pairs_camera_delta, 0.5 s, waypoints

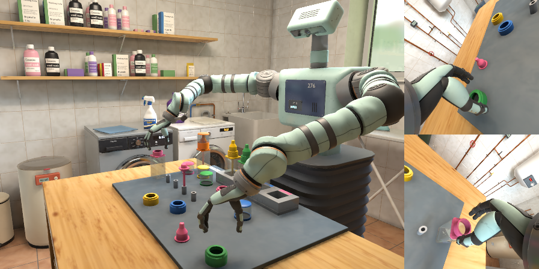R -179 50 1181, 0 98 20, -96 5 -26, 53, tips 12 6 105, 18 72 105, 3 72 105. L 47 216 686, 0 98 21, 99 2 -12, 65, tips 12 -1 104, 18 -78 106, 3 -78 105. Base. Camera 1284, 0 -98 -19

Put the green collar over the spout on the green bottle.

R: position x=+0 y=-10 z=-2 rotation rx=+0.5 ry=-27.7 rz=-6.0 grip=+1 thumb thumb_x=+0 thumb_y=-1 thumb_z=+0 index index_x=+0 index_y=+1 index_z=+0 middle middle_x=+0 middle_y=+1 middle_z=+0 | L: position x=-15 y=+19 z=-25 rotation rx=-0.8 ry=-7.2 rz=-1.4 grip=-1 index index_x=+0 index_y=+0 index_z=+0 middle middle_x=+0 middle_y=+0 middle_z=+0 | base forward=+0 left=+0 turn_left=+0.0
